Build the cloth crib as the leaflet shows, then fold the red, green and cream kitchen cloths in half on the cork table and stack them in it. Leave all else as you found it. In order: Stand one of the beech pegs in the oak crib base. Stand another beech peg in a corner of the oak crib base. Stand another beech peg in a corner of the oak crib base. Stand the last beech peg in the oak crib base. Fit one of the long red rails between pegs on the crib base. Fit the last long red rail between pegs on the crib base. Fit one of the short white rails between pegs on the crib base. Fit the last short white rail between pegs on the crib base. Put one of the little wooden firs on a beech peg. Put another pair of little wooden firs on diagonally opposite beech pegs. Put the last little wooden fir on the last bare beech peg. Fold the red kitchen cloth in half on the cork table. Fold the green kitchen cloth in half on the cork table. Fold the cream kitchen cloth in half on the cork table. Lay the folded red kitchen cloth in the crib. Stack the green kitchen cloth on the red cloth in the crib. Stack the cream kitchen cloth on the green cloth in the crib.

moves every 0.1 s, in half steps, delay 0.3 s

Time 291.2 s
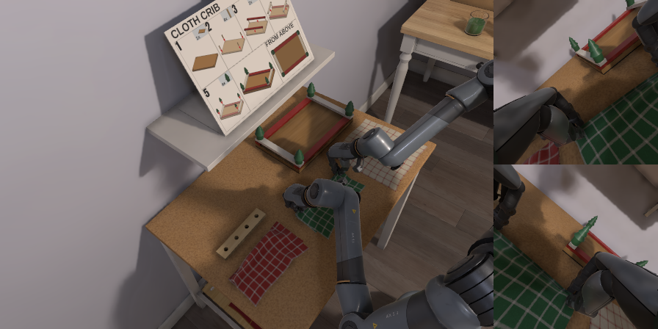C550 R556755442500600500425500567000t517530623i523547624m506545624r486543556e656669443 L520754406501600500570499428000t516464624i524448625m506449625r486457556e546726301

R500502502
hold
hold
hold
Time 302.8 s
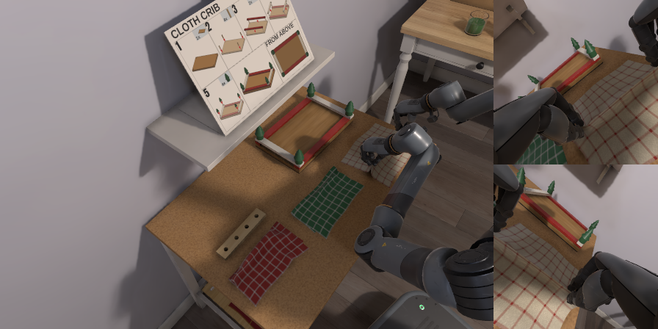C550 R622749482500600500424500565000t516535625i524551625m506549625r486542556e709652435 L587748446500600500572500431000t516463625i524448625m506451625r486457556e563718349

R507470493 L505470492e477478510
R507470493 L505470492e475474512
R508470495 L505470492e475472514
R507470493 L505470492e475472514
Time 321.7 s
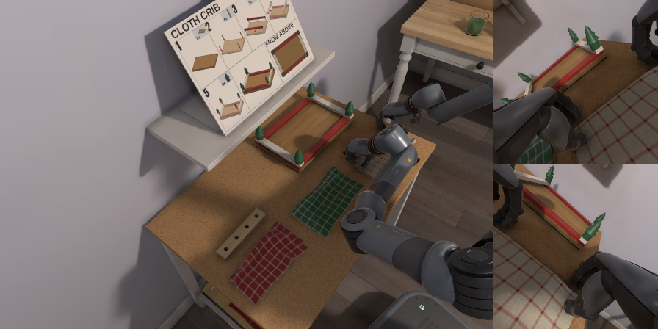C550 R613760490503600498424503565026t516523624i525567624m506565625r487541566e697660442 L578758453503600498572497431024t516473624i526430625m506435625r487459567e554706355

Rt501507500i500495500m500495500 Li499507499m500505500
Rt501507499i500495500m500495500 Lt500495500i500505500m500505500
Rt500508499i500495500m500495500 Lt501495500i500504500m500506500
Rt500508499i500495500m500495500 Lt501498499i500505500m500502499
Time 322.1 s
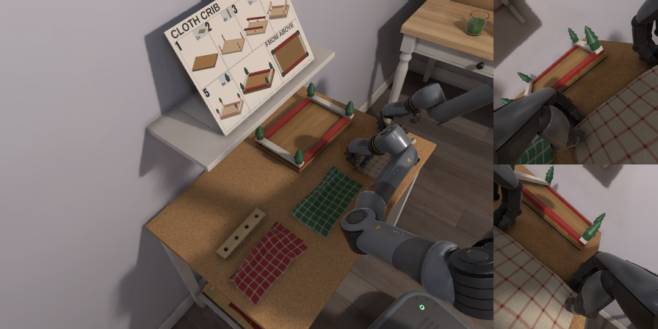C550 R614760490503600498424503565018t516526624i525562625m506559625r487541566e697660442 L578759453503600498572497431013t516468624i525436624m506440625r487459567e554706355

Ri500495500m500495500 Li500505500
Rt501502500i500495500m500494500 Lt500499499i500505500
Ri499494500m500494500 Li499506500
Ri499494499 Li499507500
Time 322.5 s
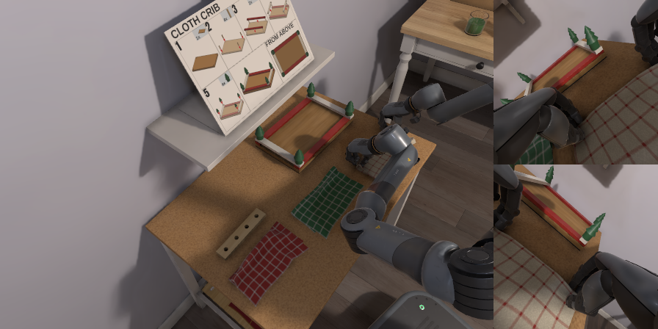C550 R613760490503600498424503565008t516531624i524556625m506554625r487541566e697660442 L578758453503600498572497430009t516467624i525441625m506442626r487459567e554706355

Rt501506499i500498499m500497498 L500508498i499508499
Rt501511497i500497498m500496497r500500498 Lt500497499i500505498
Rt501514496i500497498m500494496r500500497 Lt501493498i500506497m500504498r500500499
Lt501489497i500505498m500506498r500500497
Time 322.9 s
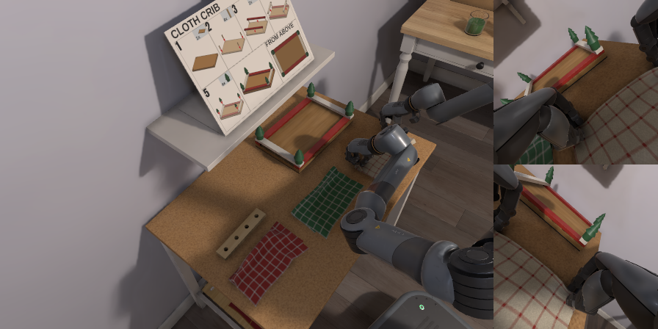C550 R613760490502600498424503565002t516531624i524550625m506549626r487541566e697660442 L578758454503600498572497431008t517467624i524444626m506442625r487459567e553706355

Rr500500497
Rm500495498r500500497 Lr500500497
Lm500506498r500500497
Rr500500497 Lt501489498r500500497
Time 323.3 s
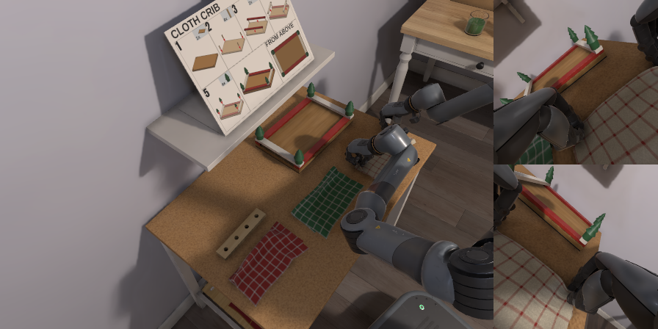C550 R613760490502600498424503565000t517535623i524551624m506549625r487541564e697660442 L578759453503600498572497431001t517466623i523455623m506442625r487459565e554706355

Lm500506498r500500497
Rr500501497 Lt501489497r500500497
Lt501489497i500501500m500507498
Rr500501498 Lr500499497
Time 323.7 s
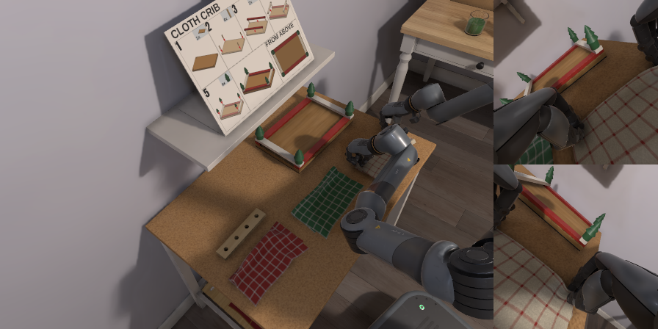C550 R613760490502600498424503565000t517535623i524550624m506548625r487541560e697660442 L578759453503600498572497431000t516465624i523454623m506442625r487459561e554706355

Rr500501499 Li500502499
Rr500501499 Lt501489497m500507497
Lr500499499
hold
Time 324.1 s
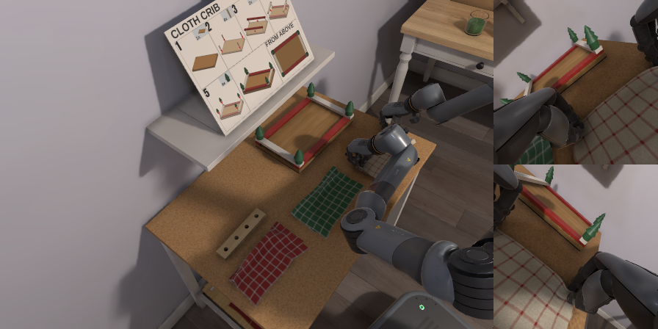C550 R613760490502600498424503565000t517535623i524550624m506548625r487542557e697660442 L578759453503600498572497430000t516464624i523453624m506443625r487459558e554706355

hold
L498504498t501493498i500501500m500504498r500500501
L498502498t501504499i501489502m500494499r500501504
L498498500t500517501i502476502m500483500r500501505
L498492500t500522501i502474501m500481500r500503507
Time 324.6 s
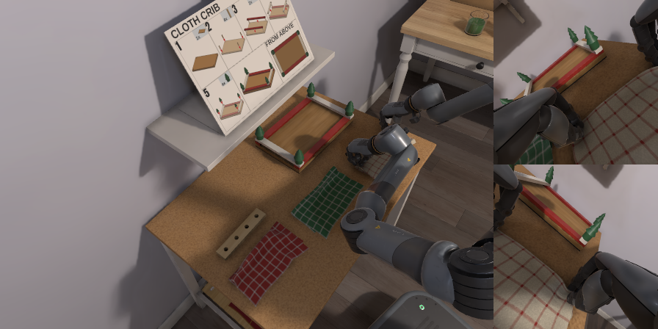C550 R613760490502600498424503565000t517535623i524550624m506548625r486543557e697660442 L578759453503600498572497430000t516463624i524452624m506443625r486458556e554706355

L500488500t500517500i502476498m500485500r500501507
L502486500i501486497
L504488500i500495499
L504490498498500502500
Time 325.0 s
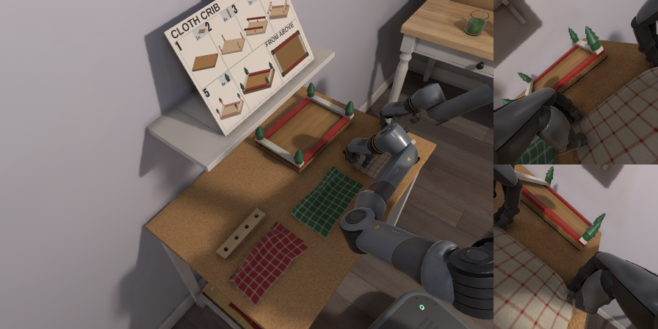C550 R613760490502600498424503565000t517535623i524550624m506548625r486543557e697660442 L578757453503600498572496431039t517481624i526427626m506425625r487460564e553705355

L504492496496500502500i500501501
L504494498496500502500
L504496498
L504498498498500502500
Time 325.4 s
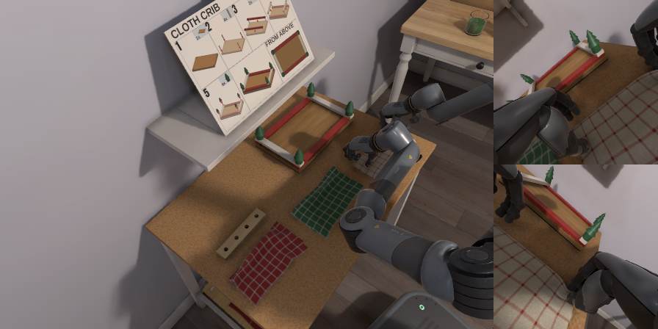C550 R613760490502600498424503565000t517535623i524550624m506548625r486543557e697660442 L579755453502600497572496431046t517484623i526422625m506422625r487460567e553705356

hold
hold
hold
hold
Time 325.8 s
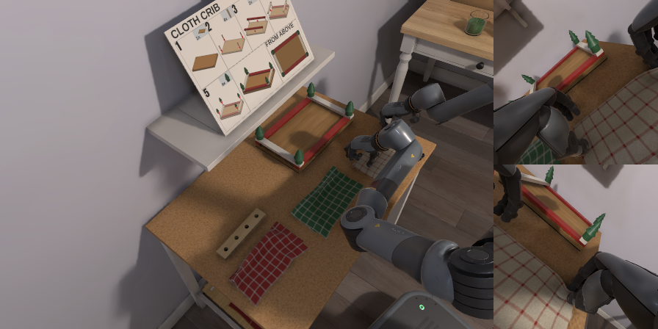C550 R613760490502600498424503565000t517535623i524550624m506548625r486543557e697660442 L579754452501600495572496431046t517484623i526422625m506422625r487460567e554704356

hold
L500502500
L500508502
L500514502
L500518504
L500516502e500498502
L500512502
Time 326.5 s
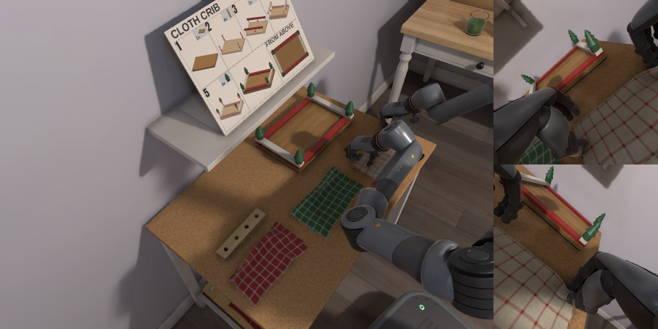C550 R613760490502600498424503565000t517535623i524550624m506548625r486543557e697660442 L579756452501600495572496431046t517484623i526422625m506422625r487460567e554705356

L498508502
L500506500
L500504500
L500506500
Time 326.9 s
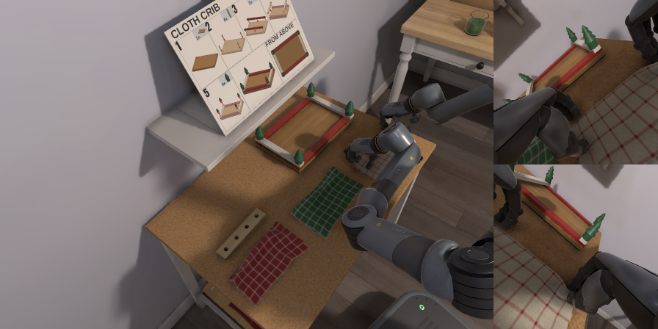C550 R613760490502600498424503565000t517535623i524550624m506548625r486543557e697660442 L579758453501600495572496431046t517484623i526422625m506422625r487460567e554705357

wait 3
Lt500495500i500505500m500505500
hold
Lt500495500m500505500
Lt500496500i499506500m500505500
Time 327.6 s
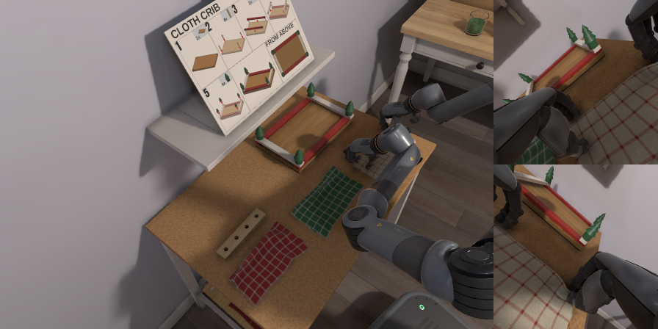C550 R613760490502600498424503565000t517535623i524550624m506548625r486543557e697660442 L579758453500600496572497431045t517484623i526423625m506422625r487460567e554705356

Lt500497500m500505500
Lt500497500i499507499m500505500
Lt500497500i499508499m500505500
Lt500497500m500505500
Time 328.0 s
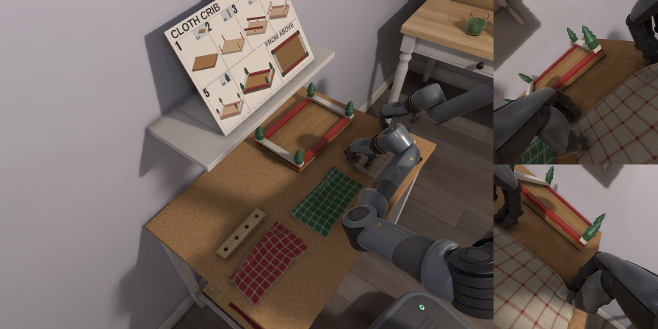C550 R613760490502600498424503565000t517535623i524550624m506548625r486543557e697660442 L579758453500600496572497431035t517478623i526425625m506429625r487460567e554705356

Lt500496500i500505500m500505500
Lt500496500i500505500m500505500
Lt500496500i499505500m500505500
Lt500496500i499506500m500505500
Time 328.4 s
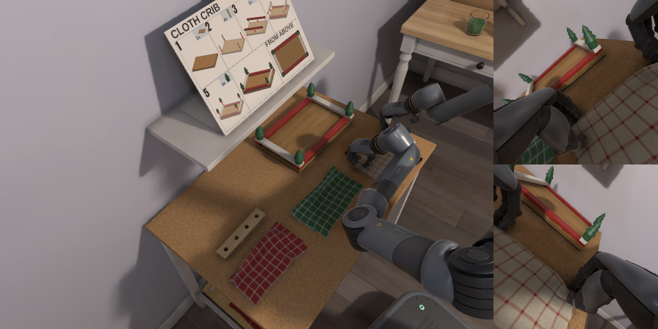C550 R613760490502600498424503565000t517535623i524550624m506548625r486543557e697660442 L579758453500600496572497431027t517475623i526430625m506435625r487460567e554705356

Lt500496500i499507500m500506500
Lt500496500i499508499m500506500
Lt500496500i499509499m500506500
Lt500496500i499508499m500506499
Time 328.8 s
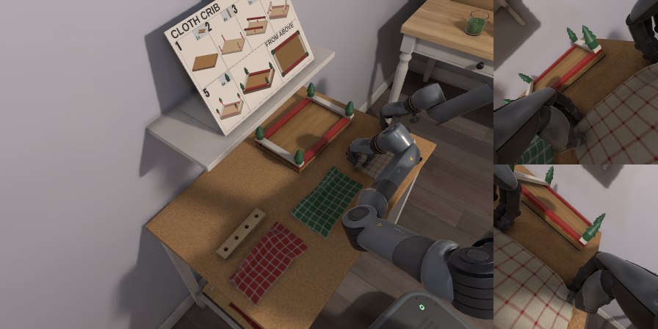C550 R613760490502600498424503565000t517535623i524550624m506548625r486543557e697660442 L579758453500600496572497431018t517471623i525432625m506441625r487460567e554705356

Lt500496500i499507499m500506499
Lt500495500i499507499m500506499
Lt500495500i499506500
Lt500494500i499506500m500503499
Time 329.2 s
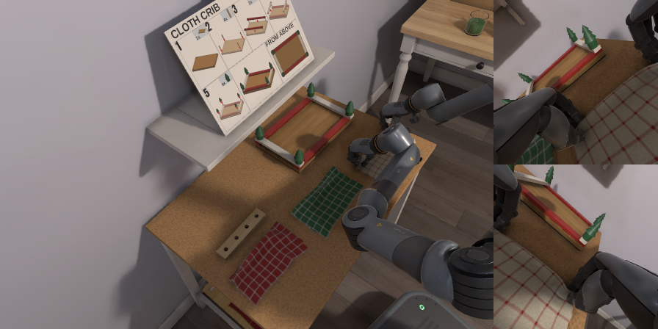C550 R613760490502600498424503565000t517535623i524550624m506548625r486543557e697660442 L579758453500600496572497431005t517466624i525441625m506448625r487460567e554705356

Lt500498499i499507499
Lt500493498i500505498m500505498
Lt501489497i499506498m500507497r500500499
Lt501485496i499507497m500509496r500500497
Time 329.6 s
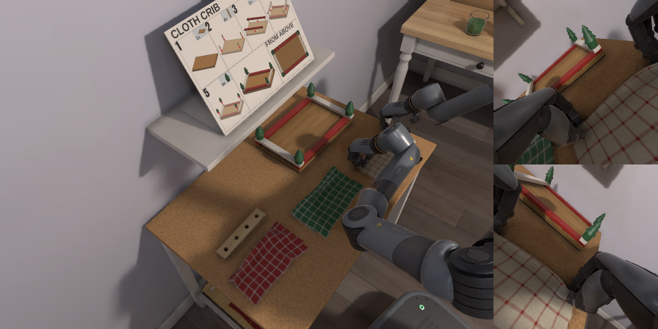C550 R613760490502600498424503565000t517535623i524550624m506548625r486543557e697660442 L579758453500600496572497431002t517465625i524445626m506449626r487460567e554705356

Lm500508496
Lr500500497
Lr500500497
Lr500500497
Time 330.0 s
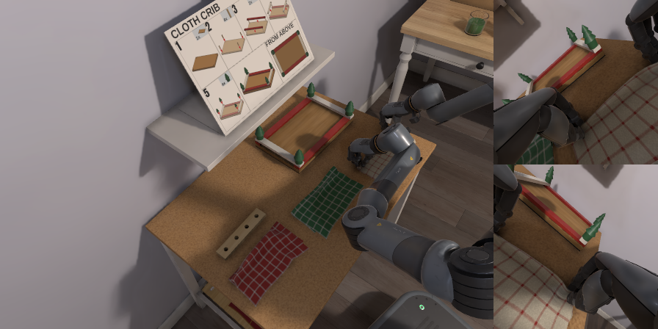C550 R613760490502600498424503565000t517535623i524550624m506548625r486543557e697660442 L579758453500600496572497431000t516465625i524447625m506450626r487459565e554705356

Lr500500497
Lr500500497
hold
Lr500499498
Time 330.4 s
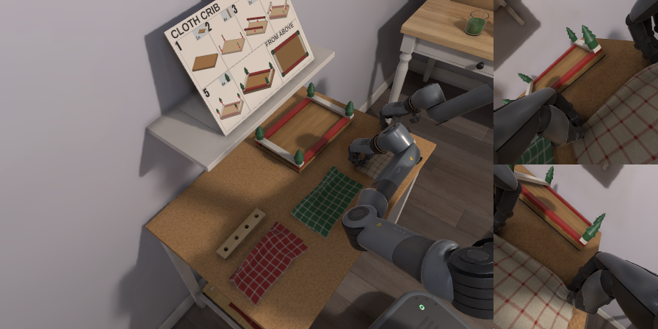C550 R613760490502600498424503565000t517535623i524550624m506548625r486543557e697660442 L579758453500600496572497431000t516464624i524447625m506450626r487459562e554705356

Lr500499498
hold
Lr500499499
R502502502t501513496i500494498m500494496 L500502498t502484495i499509497m500509495
R500494504t502514496 L498494498t502483495m500510495r500499499
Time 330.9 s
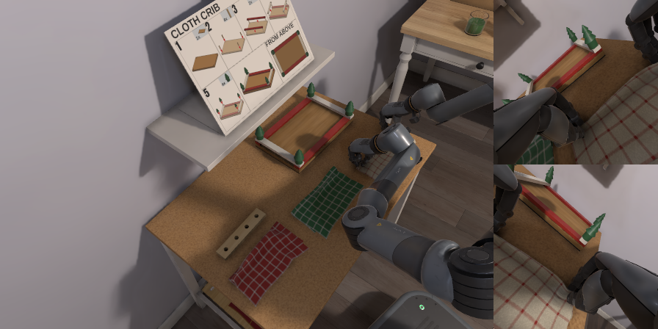C550 R613760490502600498424503565000t517535623i524550624m506548625r486543557e697660442 L579758453500600496572497431000t516464624i524447625m506450626r487458557e554705356

R499484506 L496484500
R497472506m500494497e492474501 L492474503t502484495
R495464508e494466499 L490466505i499509497
R493458509e494470499 L490460505
R493458509e494472499 L491458507
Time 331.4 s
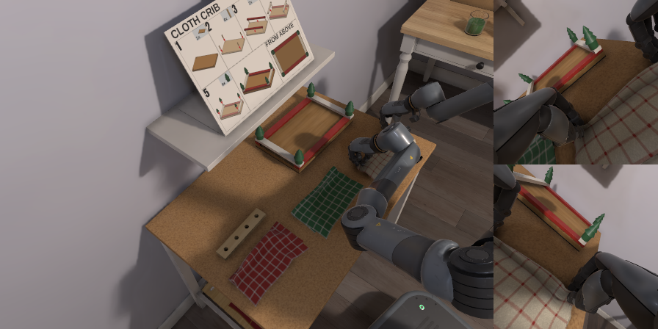C550 R613758491502600498424503565000t517536623i524550624m506548624r486543557e696657442 L579756453501600495572496431000t516463624i524447625m506450626r486457556e554704357

R493456509i499493498e498470496 L491456509t502483494
R493458509e498474496 L491458509
R491458509t501514496m500493497e496476496 L491458507i499509496
R491458507e496476496 L491456507
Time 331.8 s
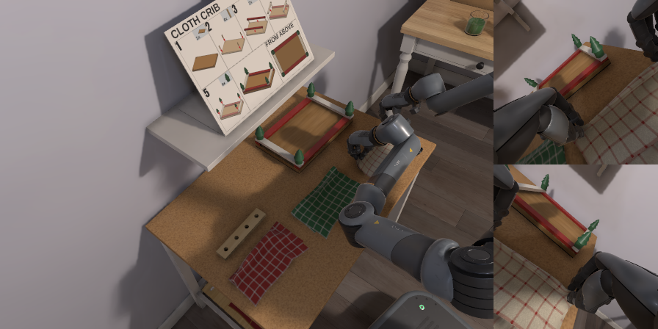C550 R611750493502600498424503565000t517536623i524550624m506548625r486543557e695652441 L577749454501600495572496431000t516463624i524447626m506450626r486457556e552701358

R491456507e498478496 L491458507
R493456507t501515495i499492497m500493496 L491458507
R491456509 L491456507
R491458509 L491458507
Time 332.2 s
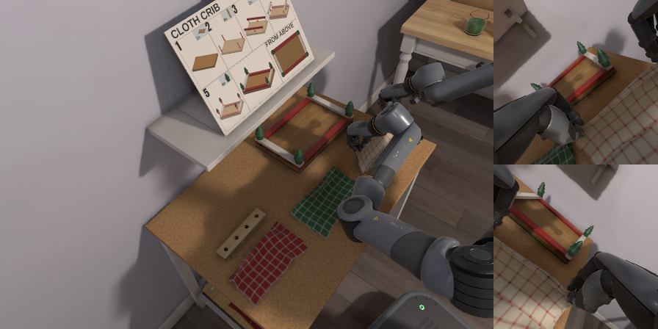C550 R609740495502600498424503565000t517536624i524550625m506548625r486543557e695646440 L575738456501600495572496431000t516463624i524447625m506450626r486457556e551697360

R491458509 L491458509
R491456509 L489458509
R493456507 L491458507
R493460507 L493460507
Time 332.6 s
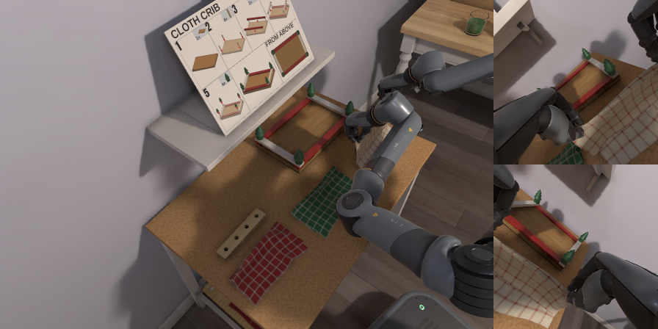C550 R608732496502600498424503565000t517536624i524550625m506548625r486543557e695643439 L573730458501600495572496431000t516463624i524447625m506450626r486457556e550694361

R495468506 L492468505
R494476504 L494476504
R496482504 L496482502
R498488502 L498488502
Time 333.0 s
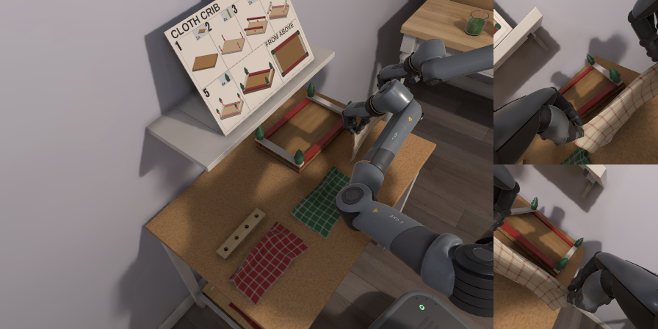C550 R606722498502600498424503565000t517536624i524550625m506548625r486543557e694640439 L571721460501600495572496431000t516463624i524447625m506450626r486457556e550689363

R498492502 L498492500
L498496500
hold
hold
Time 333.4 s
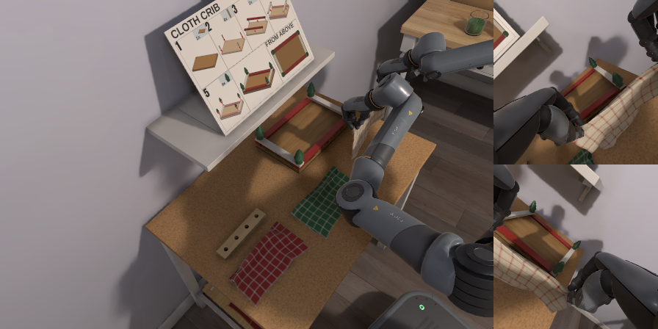C550 R605719499502600498424503565000t517536624i524550625m506548625r486543557e694639438 L570718460501600495572496431000t516463624i524447625m506450626r486457556e550688364

hold
hold
hold
hold
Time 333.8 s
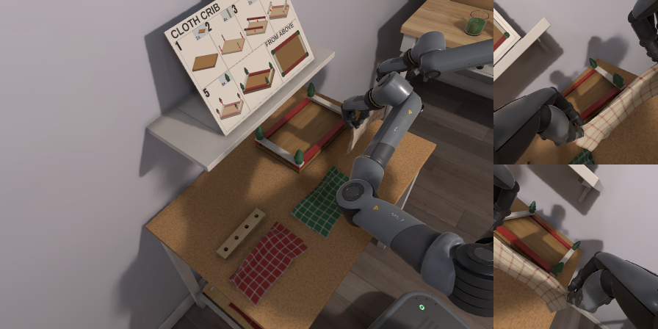C550 R605718499502600498424503565000t517536624i524550625m506548625r486543557e694639438 L570717460501600495572496431000t516463624i524447625m506450626r486457556e550688364

hold
hold
R500498500
hold
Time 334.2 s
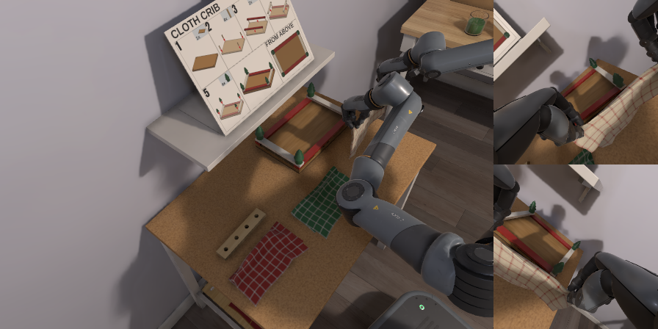C550 R605718499502600498424503565000t517536624i524550625m506548625r486543557e694639438 L570717460501600495572496431000t516463624i524447625m506450626r486457556e550688364

hold
hold
hold
hold
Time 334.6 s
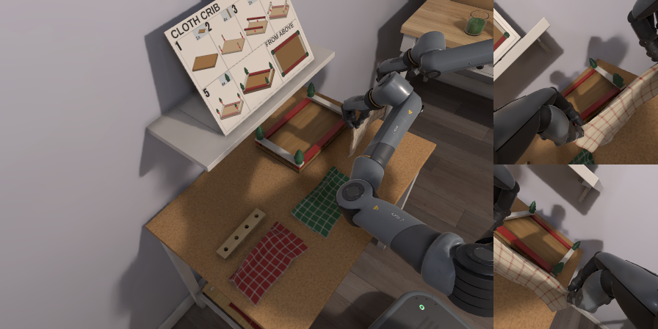C550 R605718499502600498424503565000t517536624i524550625m506548625r486543557e694639438 L570717460501600495572496431000t516463624i524447625m506450626r486457556e550688364

hold
hold
R496500502 L496498502e496492500
R493502507 L491500507
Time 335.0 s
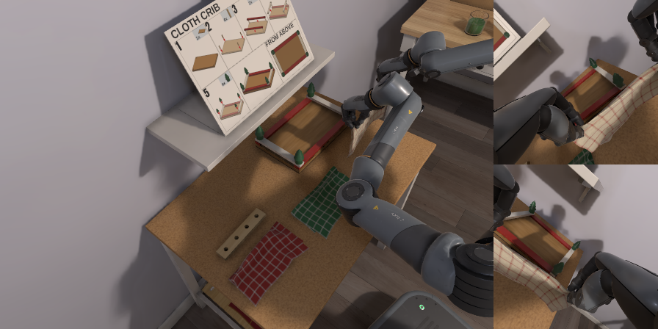C550 R605718499502600498424503565000t517536624i524550625m506548625r486543557e694639438 L570717460501600495572496431000t516463624i524447625m506450626r486457556e550688364

R487502513 L485500511
R483502517e472498506 L483502515
R479504518 L479504518
R480506520 L478506520
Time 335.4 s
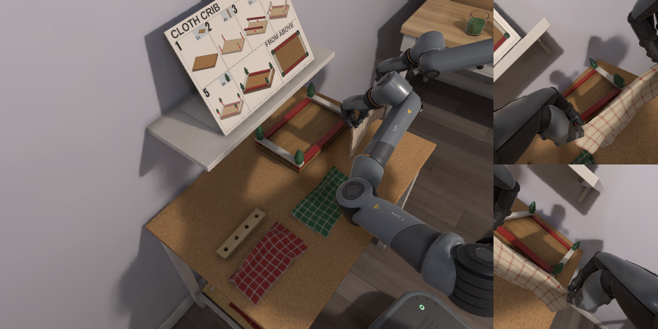C550 R604718499502600498424503565000t517536624i524550625m506548625r486543557e693639439 L569717461500600495572496431000t516463624i524447625m506450626r486457556e550687364

R482510520 L479510518
R483514515 L483514515
R491518509 L491518507
R498520502 L498522500
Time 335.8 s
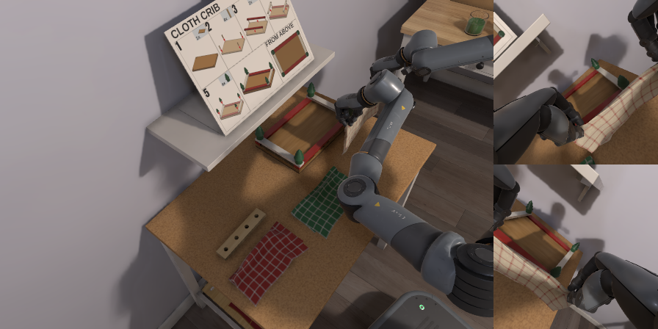C550 R600719503502600498424503565000t517536624i524550625m506548625r486543557e687640440 L565718465501600495572496431000t516463624i524447625m506450626r486457556e551685365

R508522495 L507524493
R513524489 L513524489
R517524487 L515524487
R517524487 L513524485
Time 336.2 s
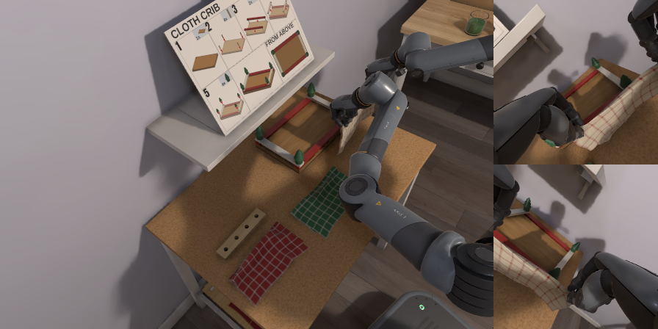C550 R598724505503600498424503565000t517536624i524550625m506548625r486543557e684643442 L563723467501600495572496431000t516463624i524447625m506450626r486457556e552687365

R515524487 L515522485
R515524485 L515524485
R517524485 L517524485
R519522484 L517524483e495510490
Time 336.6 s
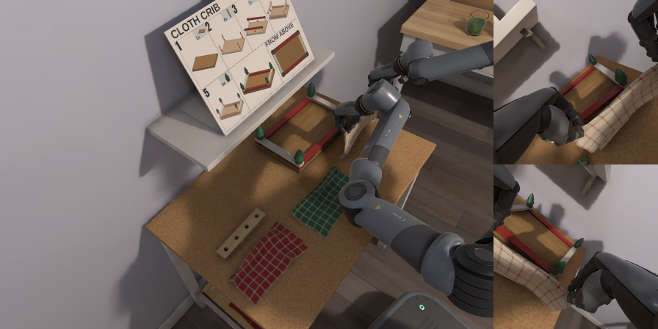C550 R601728503502600498424503565000t517536624i524550625m506548625r486543557e686643442 L566727465501600495572496431000t516463624i524447625m506450626r486457556e552690364

R519520484 L517520483
R519520482 L517518483
R519520482 L519520482
R519518482 L519520482
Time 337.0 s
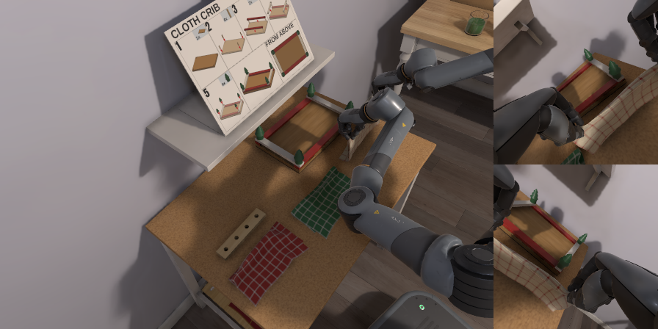C550 R604733500503600498424503565000t517536624i524550625m506548625r486543557e690645441 L569732461500600495572496431000t516463624i524447625m506450626r486457556e551693362

R521518482 L519518482
R521518482 L518518480
R521518482 L520516480
R521518482 L518516480
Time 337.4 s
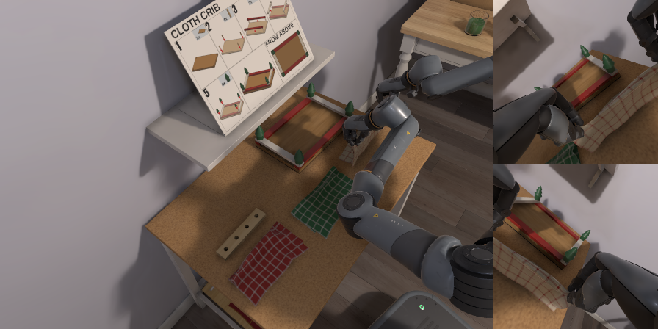C550 R608738495502600498424503565000t517536624i524550625m506548625r486543557e695646440 L574737457501600496572497431000t516463624i524447625m506450626r486457556e551697360

R520518480 L518518480
R521516482 L518518480
R519516482 L520518480
R521518482e512500495 L520518480
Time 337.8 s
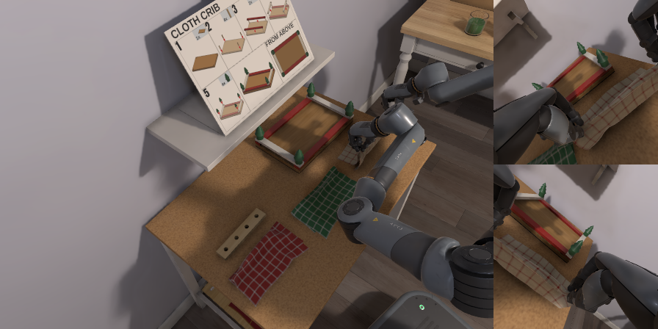C550 R612742492502600498424503565000t517536624i524550625m506548625r486543557e698648439 L578740454500600495572497431000t516463624i524447625m506450626r486457556e551699358

R520518480e512502495 L521516482
R521516482e519506492 L519516482
R521516482 L518516480
R520516480 L520516480e499506494
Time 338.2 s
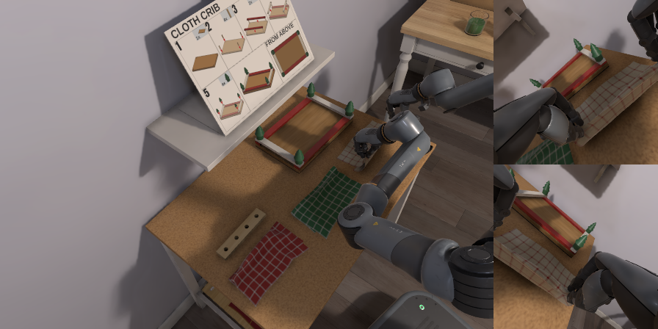C550 R617746487502600498424503565000t517536624i524550625m506548625r486543557e703649438 L582744449501600496572496431000t516463624i524447625m506450626r486457556e552703356

R523514482 L520514480
R522514480 L520512480
R520514480 L522514478
R520514480 L520512478
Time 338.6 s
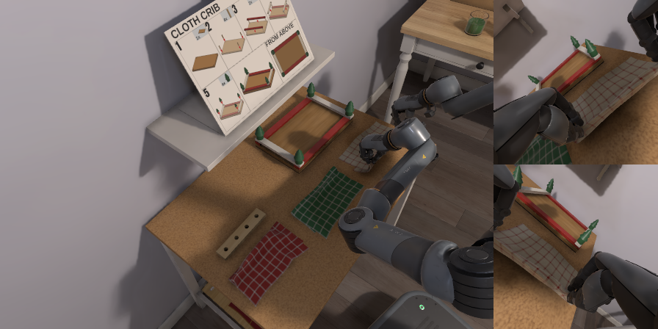C550 R621749483502600498424503565000t517536624i524550625m506548625r486543557e707651436 L587748445500600496572497431000t516463624i524447625m506450626r486457556e552705355

R522514480 L520512480
R522512480 L522514480
R522512480 L522514478
R523512482 L520512480
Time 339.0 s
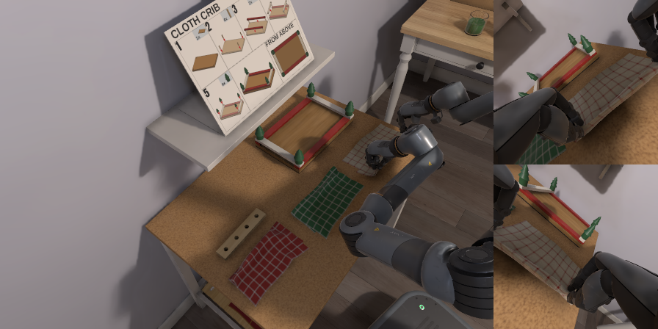C550 R625752480502600498424503565000t517536624i524550625m506548625r486543557e710652435 L591750441501600496572497431000t516463624i524447625m506450626r486457556e553707353

R519512482 L519510482
R515508487 L515508487
R511506491 L509506491
R507504493 L505504494
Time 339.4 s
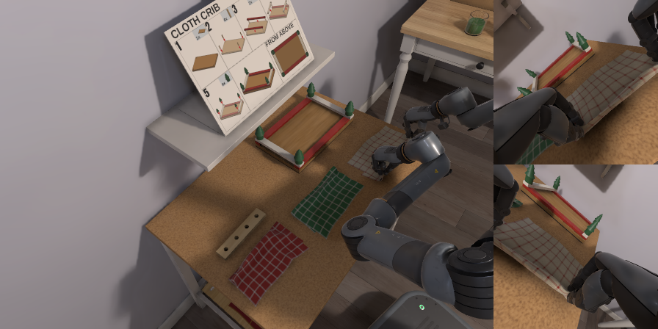C550 R630754475502600498424503565000t517536624i524550625m506548625r486543557e714653432 L595753437501600496572496431000t516463624i524447625m506450626r486457556e554710352

R506504496 L503502494
hold
L502502498
L500502498
